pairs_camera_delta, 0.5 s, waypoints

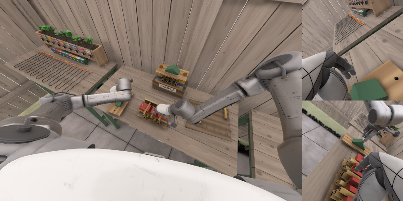R 62 112 689, 2 53 84, -85 -44 29, 73, tips 9 -10 133, 16 112 134, 7 47 80, -11 43 71. L -269 -35 835, -4 54 84, 93 34 -17, 63, tips 12 -11 134, 25 -91 135, 7 -90 136, -11 -43 71. Base. Camera 769, 0 -55 -83

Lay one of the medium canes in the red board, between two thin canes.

R: position x=+0 y=-13 z=-32 rotation rx=+0.0 ry=+0.4 rz=+0.6 grip=-2 thumb thumb_x=+0 thumb_y=+2 thumb_z=+1 index index_x=+0 index_y=-1 index_z=+1 middle middle_x=+0 middle_y=+0 middle_z=+0 ring ring_x=+0 ring_y=+0 ring_z=-1 | L: position x=+0 y=+0 z=+0 rotation rx=+0.0 ry=-0.1 rz=+0.0 grip=+1 thumb thumb_x=+0 thumb_y=+0 thumb_z=+0 middle middle_x=+0 middle_y=-1 middle_z=+0 ring ring_x=+0 ring_y=+0 ring_z=+0 | base forward=+0 left=+0 turn_left=+0.0
